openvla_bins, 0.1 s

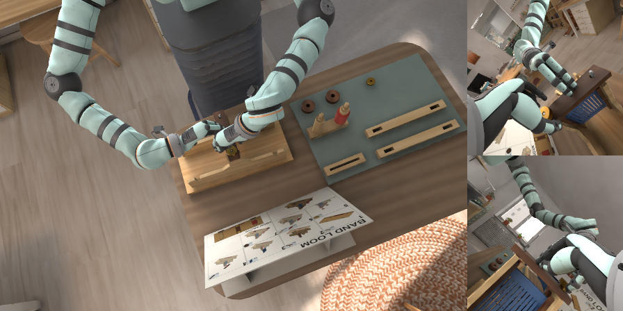R -37 -70 963, 74 -6 67, 56 -48 -67, 0, tips 11 42 102, 18 43 105, 3 45 108. L -10 -27 935, 10 30 95, 93 -35 2, 31, tips 13 -9 104, 13 -69 105, 6 -37 63. Base. Camera 1117, -10 -30 -95

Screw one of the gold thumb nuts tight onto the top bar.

128 128 128 128 128 128 0 128 128 128 128 128 128 128 128 128 128 128 128 128 128 128 93 128 128 128 128 128 128 128 128 128 128 128 128
